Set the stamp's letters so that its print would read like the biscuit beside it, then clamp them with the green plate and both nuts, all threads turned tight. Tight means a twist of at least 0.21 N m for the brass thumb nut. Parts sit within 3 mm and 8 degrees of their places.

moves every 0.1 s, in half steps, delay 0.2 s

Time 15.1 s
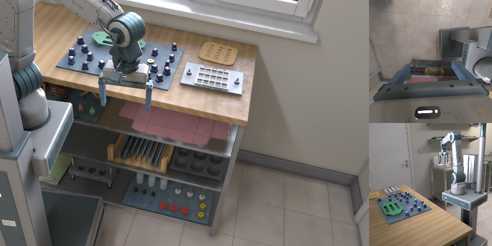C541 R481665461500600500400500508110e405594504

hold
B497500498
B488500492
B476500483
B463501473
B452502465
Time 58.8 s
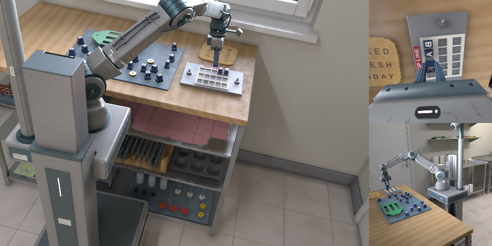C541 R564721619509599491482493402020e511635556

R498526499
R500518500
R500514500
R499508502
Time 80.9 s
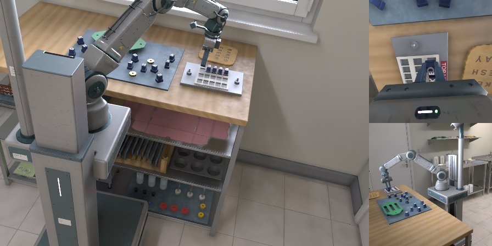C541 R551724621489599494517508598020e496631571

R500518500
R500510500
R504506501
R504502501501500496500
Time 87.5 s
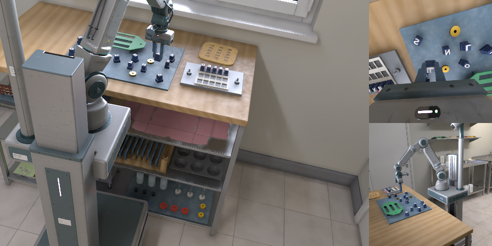C541 R501716613501600499405501531020e470604551

R563498493498458499500
R563500493498460499500
R563502493496460499500
R563500493497458497500
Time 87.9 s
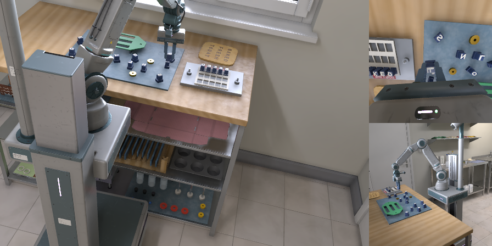C541 R513715612502600498400502501020e476606551

R563500493498458499500
R563500493498460499500
R563500493496460499500
R563500493496458499500
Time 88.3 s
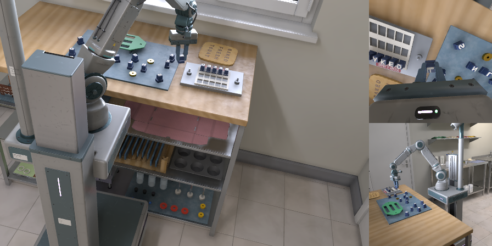C541 R526715610503600496404502473020e483609550

R563500493496458499500e542524493
R563500493496460501500
R563500493496460501500
R561500493496458501500
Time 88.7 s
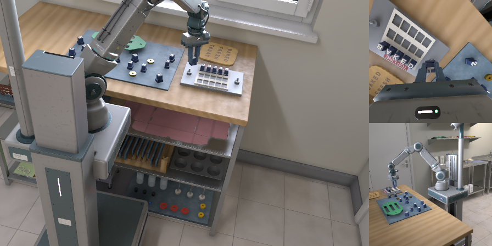C541 R539715609505600495416501446020e491613550

R561502493496458501500
R563504493498460499500
R563506493497460501500
R563508493496458501500
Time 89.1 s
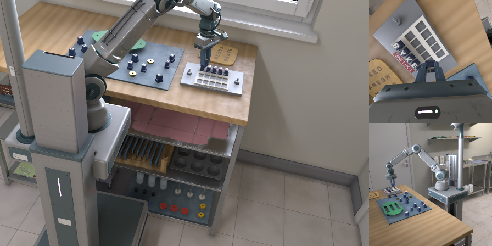C541 R552715608506600493435499424020e499619549

R561510495494458500500
R561512495496460501500
R557512493496464501500
R551512493496468501500
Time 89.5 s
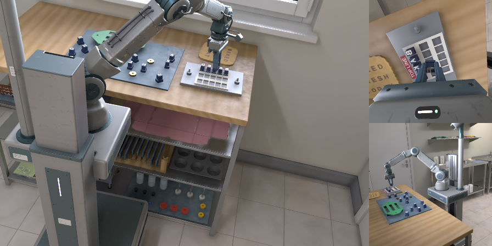C541 R565717606508599492460495409020e506626549

R537508497498474499500
R524506497498482499500
R513502498
hold
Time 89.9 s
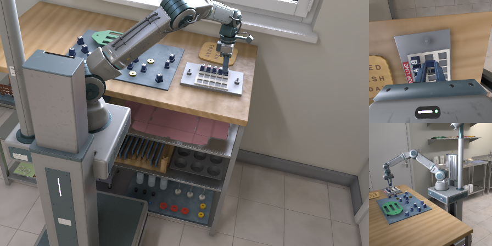C541 R574719605509599491480493402020e512632549

R500500500500498500500
hold
hold
hold
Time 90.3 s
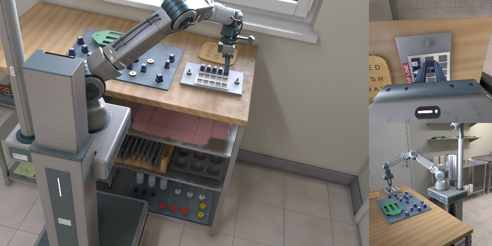C541 R575720605509599491482493402020e513634549

R500504500
R502512501
R502524501
R503530499
R501530498
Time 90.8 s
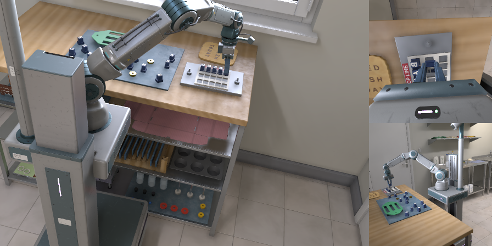C541 R575721605509599491482493402020e513634549

R501526498
R500520500
R500514500
R499508502
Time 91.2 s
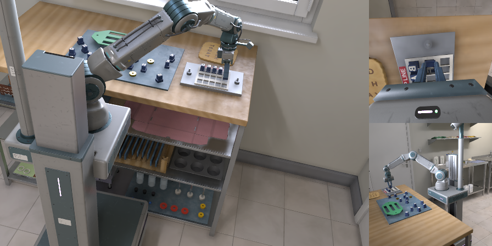C541 R576727605509599491483493402020e515636550

R497504503
R497502503506500506500
R500504500511500512500
R503508499515500513500
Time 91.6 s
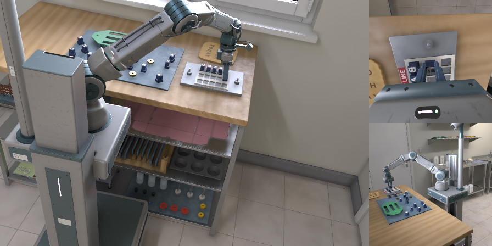C541 R575729605509599491483493402020e515637550

R503510499511500510500
R501506498508500507500
hold
R501500498500500500500
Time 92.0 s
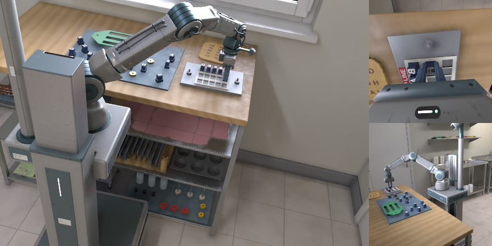C541 R576730605501600500483500401020e518639546

hold
R500500500500500500514
R500500500500500500500
hold
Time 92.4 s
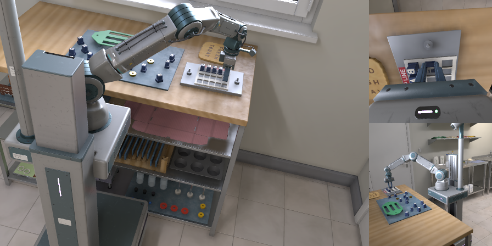C541 R576730605500600500483500401020e519640546

hold
R500498500
R500490500
R498476499
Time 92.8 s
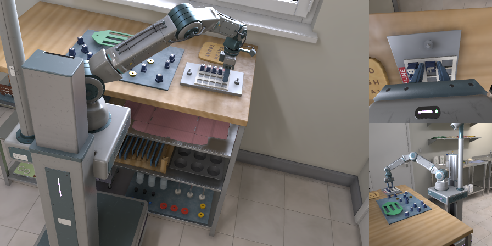C541 R576731605500600500483500401034e519640546

R497454501
R491436503
R458440514
R422456525
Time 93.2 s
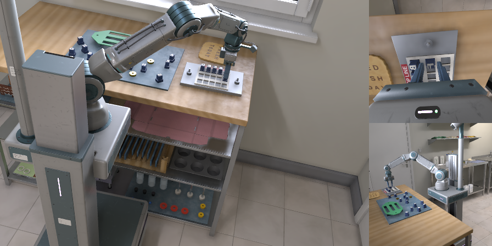C541 R576724605501600500483500401034e518638545

R396476533
R390490535500498500491e457452503
R388500535
R388500535
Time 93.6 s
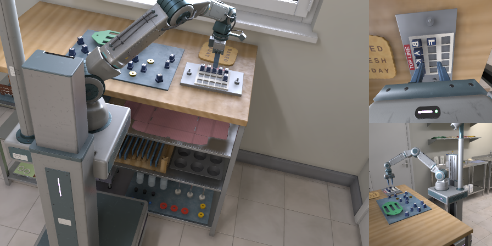C541 R560716610501600500483500401034e510628545

R388502535
R387506537
R390516535
R395526533
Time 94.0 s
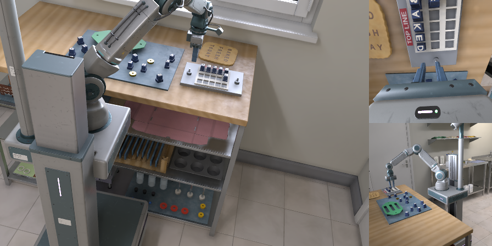C541 R540716616501600500484501401025e501619547

R408530529499498502500
R427530523
R453524516
R470518509
